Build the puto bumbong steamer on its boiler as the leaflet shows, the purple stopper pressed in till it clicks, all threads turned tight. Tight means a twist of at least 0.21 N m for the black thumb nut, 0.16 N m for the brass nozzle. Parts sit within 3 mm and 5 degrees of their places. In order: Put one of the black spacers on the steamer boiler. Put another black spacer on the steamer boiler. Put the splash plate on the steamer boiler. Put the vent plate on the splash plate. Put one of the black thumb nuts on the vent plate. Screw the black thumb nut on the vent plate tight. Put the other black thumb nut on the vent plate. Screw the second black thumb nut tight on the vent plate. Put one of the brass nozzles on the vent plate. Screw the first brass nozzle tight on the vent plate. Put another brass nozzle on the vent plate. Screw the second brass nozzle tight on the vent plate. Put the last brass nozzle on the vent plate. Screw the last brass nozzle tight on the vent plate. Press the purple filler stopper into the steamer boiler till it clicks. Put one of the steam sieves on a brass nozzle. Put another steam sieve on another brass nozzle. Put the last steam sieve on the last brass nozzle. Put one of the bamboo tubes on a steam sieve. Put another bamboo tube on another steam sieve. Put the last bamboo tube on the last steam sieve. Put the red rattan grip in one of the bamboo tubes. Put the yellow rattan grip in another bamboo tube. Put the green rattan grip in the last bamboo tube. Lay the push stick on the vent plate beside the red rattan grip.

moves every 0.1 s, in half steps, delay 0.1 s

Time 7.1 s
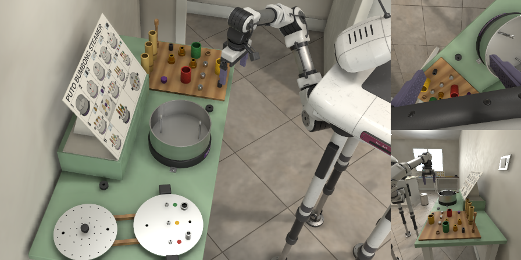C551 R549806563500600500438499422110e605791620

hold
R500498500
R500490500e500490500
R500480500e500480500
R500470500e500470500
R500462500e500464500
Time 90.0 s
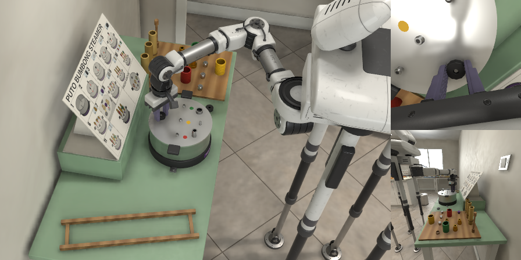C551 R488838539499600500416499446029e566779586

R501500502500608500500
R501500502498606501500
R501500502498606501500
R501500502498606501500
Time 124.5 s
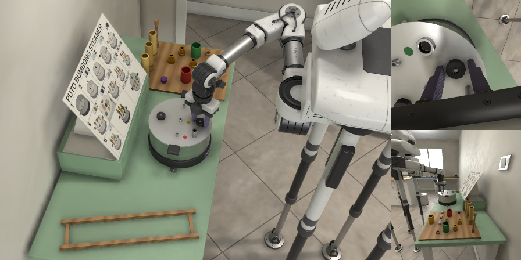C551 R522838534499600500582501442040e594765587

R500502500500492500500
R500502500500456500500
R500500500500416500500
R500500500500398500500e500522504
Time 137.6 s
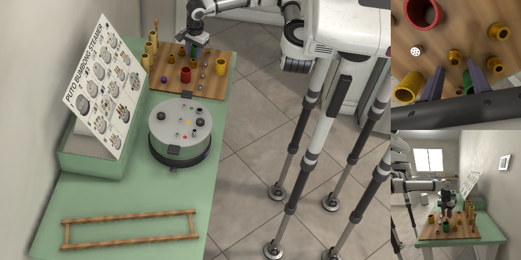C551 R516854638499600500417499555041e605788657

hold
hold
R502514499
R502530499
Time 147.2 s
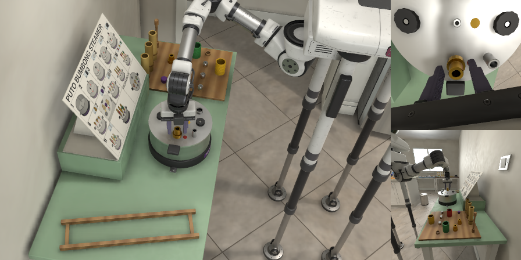C551 R502834519500600500600500509042e526756605

R500500500498456501500
R500500500500414500500
R500502500500396500500
R500500500500392500500
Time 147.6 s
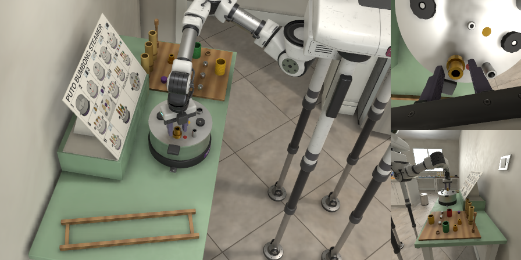C551 R502834519500600499582501557042e525760606

R500500500500392500500
R500502500501392502500
R500504500501392502500
R500504500500392500500
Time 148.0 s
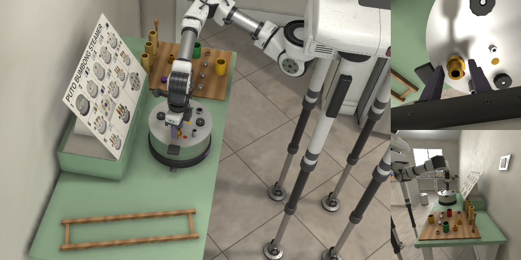C551 R502835519500600500515500599042e524765607

R500502500500392500500e495528503
R500502500500392500500
R500504500500392500500
R500504500500392500500
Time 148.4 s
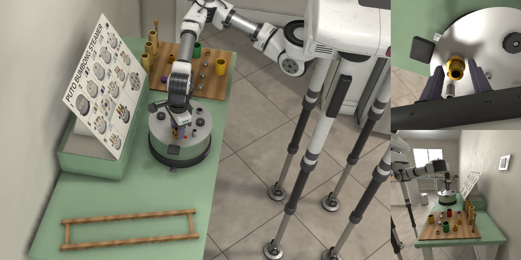C551 R502835519500600500439500579042e523770608

R500502500500392500500
R500502500498392501500
R500502500498392501500
R500504500501394502500
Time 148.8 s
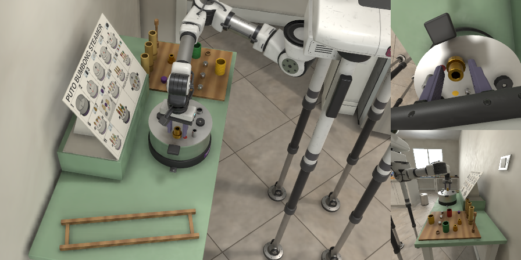C551 R502836519500600499401500511042e523774608

R499504498501394502500
R501502497500392500500
R500502500500392500500
R500502500500392500500
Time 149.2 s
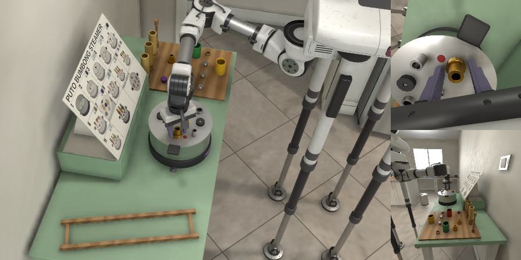C551 R502837519500600499423499436042e523776608

R500504500500392500500e497522499
R500504500500392500500
R500504500500392500500
R500502500501392502500
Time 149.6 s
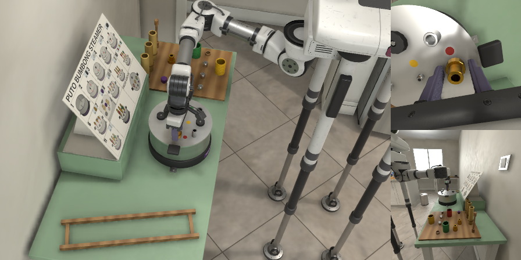C551 R502837519500600499493499400042e522780608

R500502500501392502500
R500502500500392500500
R500502500500392500500
R500500500500400500460
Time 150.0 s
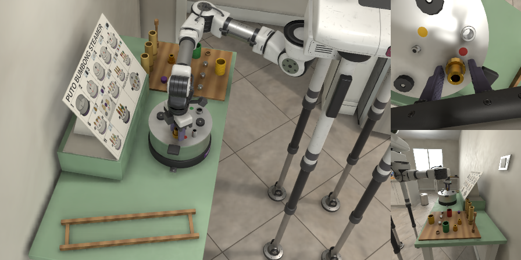C551 R502838519500600499567500426042e522781608

R500500500500436500460
R500500500500476500460
hold
R500500500500502500467
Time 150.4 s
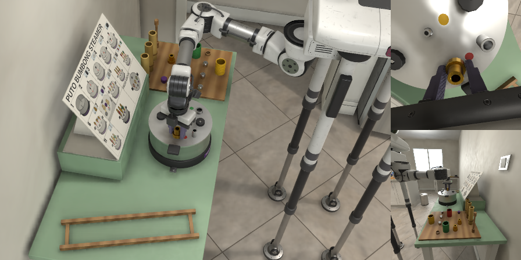C551 R502838519500600499585500448032e522782608

hold
hold
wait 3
R502500499500544500500
R502500499500588500500e500498500
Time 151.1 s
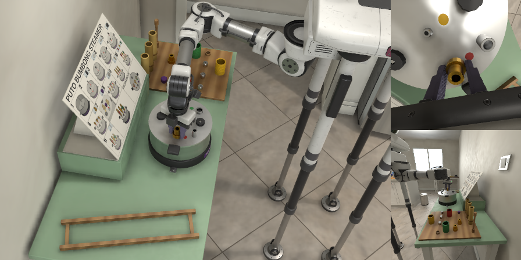C551 R502838519500600499583500444032e522781608

R502500499500606500500
R502500499500608500500
R502500499500610500500
R502500499500610500500
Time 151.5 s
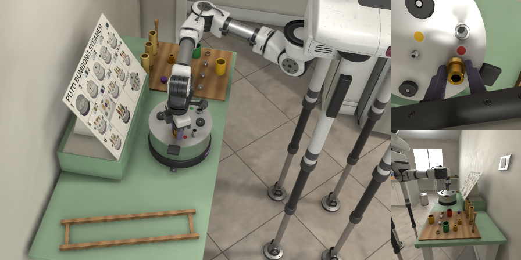C551 R502838519499600499519500402032e522780608

R502500499499608498500
R502500499499608498500e501498502
R502500499500608500500
R501500497500608500500
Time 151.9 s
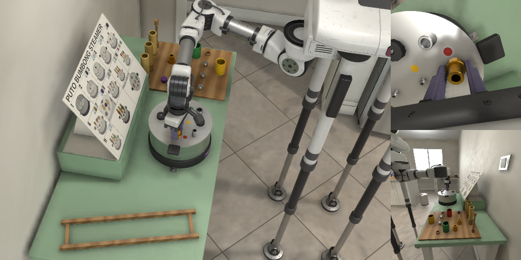C551 R502838519499600500442499418032e522778608

R501500497499608498500
R501500497499610498500
R501500497499610498500
R501498497500608500500
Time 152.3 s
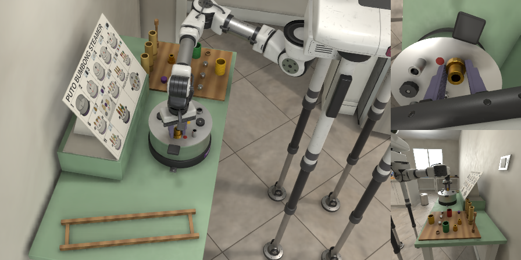C551 R502838519499600500401499485032e523775608

R501498497500608500500e501492502
R501498497497608499500
R501498497498608501500
R501498497500608500500
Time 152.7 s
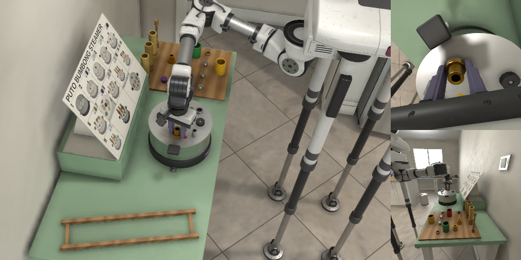C551 R502838519499600500420500561032e523773608

R501498497499608498500
R499498498499610498500
R499498498500610500500
R499498498498608501500
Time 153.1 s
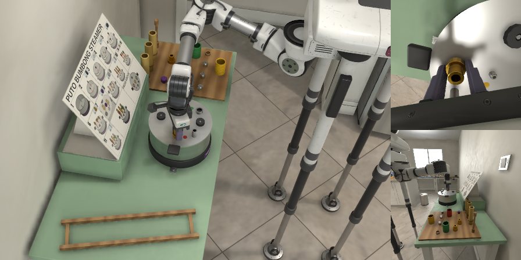C551 R502838519500600500489500599032e523769607

R499498498498608501500e503490501
R500498500500608500500
R500498500500608500500
R500498500500608500500
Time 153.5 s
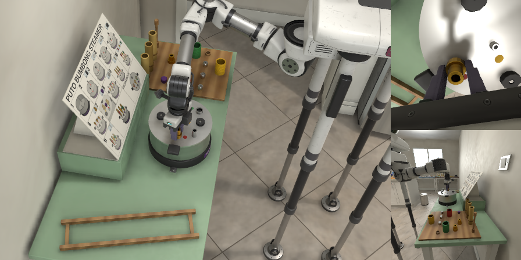C551 R502838519500600500564500577032e524766607

R500498500500608500500
R500498500500600500510
R500498500500564500500
hold
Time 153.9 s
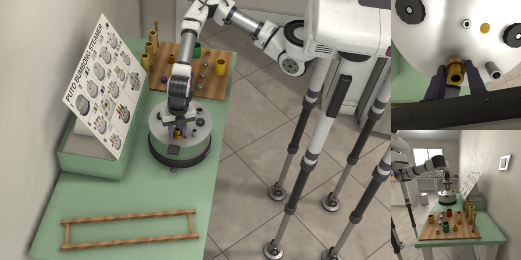C551 R502838519500600500599500513032e524762606

hold
R500500500500492500500
R500500500500454500500
R500500500500414500500
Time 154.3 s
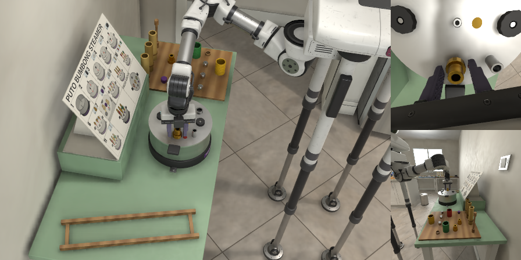C551 R502838519500600500599500515042e524762606

R500500500500394500500
R500500500500390500500e496526506
R500500500500390500500
R500500500500390500500
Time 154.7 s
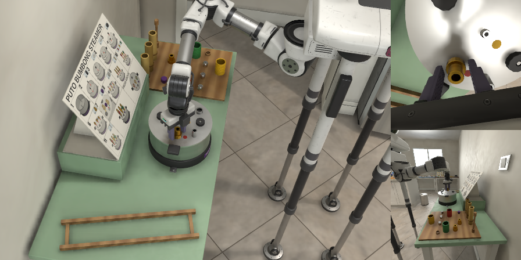C551 R502838519500600499560500580042e524768607

R500500500499390503500
R500500500499390503500
R500500500500390500500
R500500500500390500500
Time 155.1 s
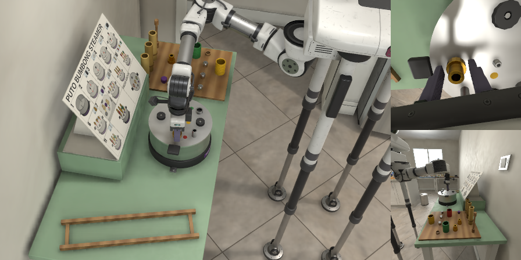C551 R502838519499600499482501598042e523771607

R500500500500390500500
R500500500501390502500
R500500500500390500500
R500500500500390500500e497520499
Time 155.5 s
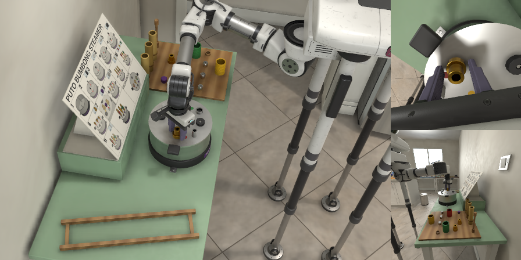C551 R502838519499600500416500554042e523774608

R500500500500390500500
R500500500500390500500
R500500500500390500500
R500500500500390500500
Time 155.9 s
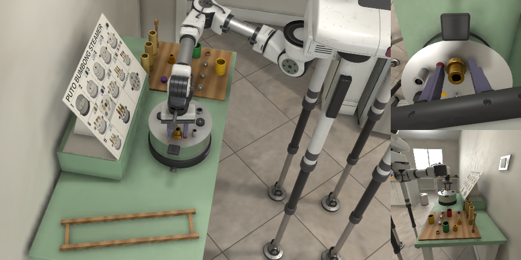C551 R502838519500600499403500475042e522777608

R500500500500390500500
R500500500500390500500
R500500500500390500500
R500500500500390500500
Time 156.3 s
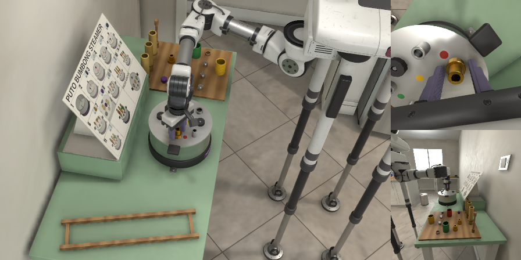C551 R502838519500600500452500412042e522779608

R500500500500392500500
R500500500500392500500
R500500500501390502500
R500500500501390502500
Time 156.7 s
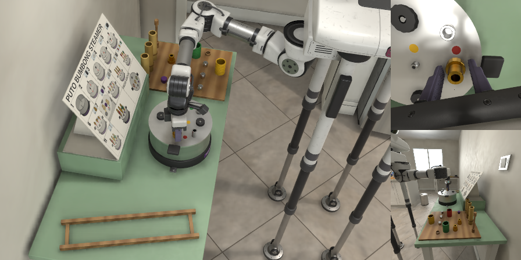C551 R502838519500600500531500405042e522780608

R500500500500390500500
R500500500500398500460
R500502500500436500460
R500504500500476500460
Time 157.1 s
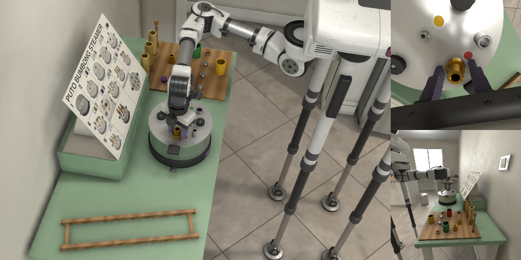C551 R502838519499600500588500452042e522782608

hold
hold
R500500500500500500469
hold
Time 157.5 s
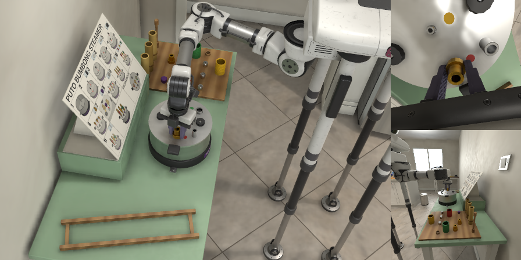C551 R502838519499600500590500456030e522782608

hold
hold
R502500499500546500500e499504498
R502500499500592500500
R502500499499608498500
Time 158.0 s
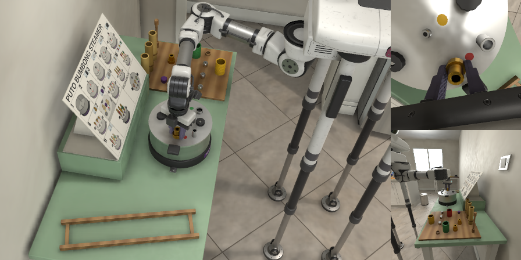C551 R502838519499600500571500430030e522782608

R502500499499610498500
R502500499500610500500
R502500499499610498500e500498500
R502498499497610499500
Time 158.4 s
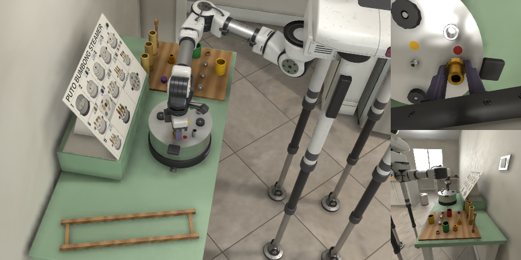C551 R502838519500600500497500400030e522780608

R502498499498610501500
R502498499500610500500
R501498497498610501500
R501498497498610501500
